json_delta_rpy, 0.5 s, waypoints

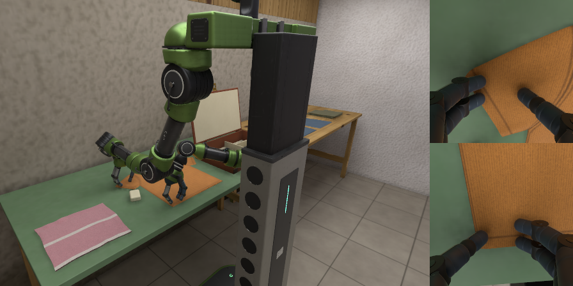R 288 130 20, 0 -1 -100, 0 -100 1, 31, tips 0 -24 145, 12 23 146, -12 23 146. L 593 209 21, 0 4 -100, 0 -100 -4, 37, tips 0 28 146, 12 -26 147, -12 -26 147. Base. Camera -518 743 665, 64 -69 -35, -73 -68 2

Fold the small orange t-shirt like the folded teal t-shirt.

{"right": {"position": {"x": -0.4, "y": -0.3, "z": -6.2}, "rotation": {"roll": 0.1, "pitch": 0.0, "yaw": 0.0}, "thumb": {"thumb_x": 0.0, "thumb_y": -0.4, "thumb_z": 0.5}, "index": {"index_x": 0.0, "index_y": -0.6, "index_z": 0.7}, "middle": {"middle_x": 0.0, "middle_y": -0.6, "middle_z": 0.7}}, "left": {"position": {"x": -0.4, "y": 0.0, "z": -5.8}, "thumb": {"thumb_x": 0.0, "thumb_y": 0.3, "thumb_z": 0.0}, "index": {"index_x": 0.0, "index_y": 0.1, "index_z": 0.1}, "middle": {"middle_x": 0.0, "middle_y": 0.1, "middle_z": 0.1}}, "base": {"forward": -0.1, "left": 0.2, "turn_left": 0.0}}
